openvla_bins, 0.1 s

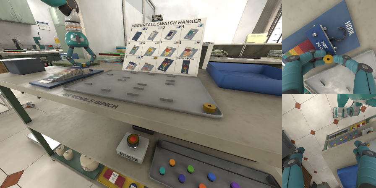R 308 -56 -150, 0 90 45, -74 -30 60, 126, tips 0 -75 146, 12 74 147, -12 74 147. L -291 -142 480, 0 89 45, 80 -27 54, 15, tips 0 17 129, 12 -15 130, -12 -16 130. Base. Camera 138, 0 -89 -45

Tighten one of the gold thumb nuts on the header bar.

128 128 128 128 128 128 255 128 128 128 128 128 128 128 128 128 128 128 128 128 169 149 1 128 128 128 128 128 128 128 128 128 128 128 128
